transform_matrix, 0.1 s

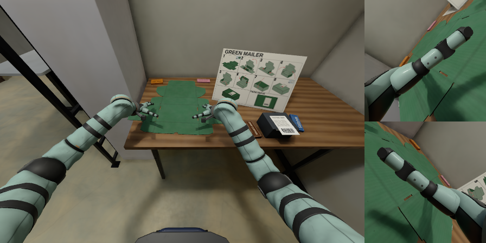R 655 -136 806, 11 1 -99, 99 12 11, 81, tips 103 1 26, 22 120 82, 3 129 86. L 673 194 805, 10 -3 -99, -97 23 -10, 81, tips 103 -2 27, 22 -120 81, 3 -129 85. Base. Head 0 34. Camera 202 0 1278, 68 0 -74, 0 -100 0
right matrix: -0.119 0.987 0.105 0.655 0.993 0.118 0.013 -0.136 0.000 0.106 -0.994 0.806; gripper: 0.081; thumb: 0.103 0.001 0.026; index: 0.022 0.120 0.082; middle: 0.003 0.129 0.086
left matrix: -0.233 -0.967 0.099 0.673 -0.973 0.231 -0.028 0.194 0.005 -0.103 -0.995 0.805; gripper: 0.081; thumb: 0.103 -0.002 0.027; index: 0.022 -0.120 0.081; middle: 0.003 -0.129 0.085
base: 0.000 0.000 0.000
head: -0.002 0.595

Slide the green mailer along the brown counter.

right matrix: -0.119 0.988 0.101 0.656 0.993 0.118 0.012 -0.137 0.000 0.101 -0.995 0.786; index: 0.022 0.121 0.081
left matrix: -0.232 -0.968 0.099 0.674 -0.973 0.231 -0.029 0.193 0.005 -0.103 -0.995 0.785; thumb: 0.103 0.000 0.026
